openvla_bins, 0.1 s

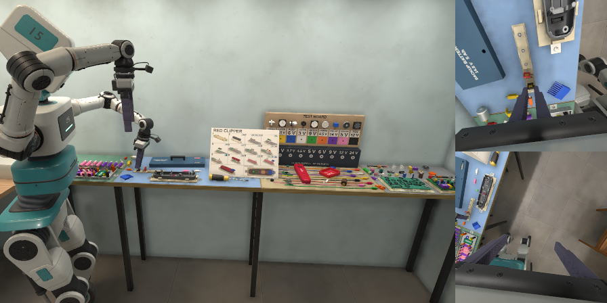R -364 -105 1063, -3 93 35, 23 35 -91, 128. L -516 81 1649, -28 89 36, -7 35 -93, 16. Base. Camera 712, 2 -93 -35

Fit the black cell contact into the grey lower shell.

128 128 128 128 128 128 255 128 123 126 128 128 128 0 128 128 128
